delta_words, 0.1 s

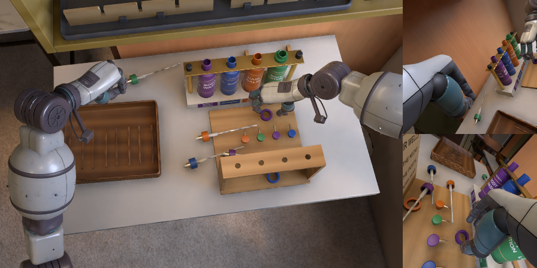R 210 1123 482, -3 100 1, -97 -3 26, 47, tips 22 24 153, 30 91 155, 6 92 155. L -216 926 456, 17 95 26, -54 31 -78, 0, tips 16 -50 148, 26 -58 153, 9 -55 81. Base. Camera 1195, 0 94 34, 100 0 0

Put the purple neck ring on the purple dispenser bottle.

R left 1 down 1 near 1 tipaway 0 close 1t500500500i500500500m500500500 L right 0t505495498i504507497m500500497 B500500500
